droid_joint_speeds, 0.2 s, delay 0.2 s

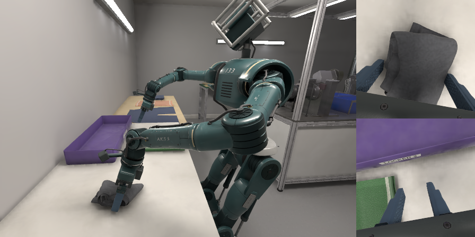R joints 92 49 -102 105 66 -66 63, 535 -217 963, 41 0 -91, 0 -100 0, 40. L joints 71 52 -89 87 66 -59 40, 561 298 866, 34 -2 -94, -3 -100 1, 109. Torso joints 432. Base. Camera 433 793 1276, -12 -95 -30, -99 12 1

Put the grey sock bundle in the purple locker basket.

[0.00, 0.00, 0.00, 0.00, 0.00, 0.00, 0.00, 0.64, 0.00, 0.01, 0.00, 0.02, -0.03, 0.00, 0.03, 0.10, 0.000, 0.000, 0.000, 0.00]
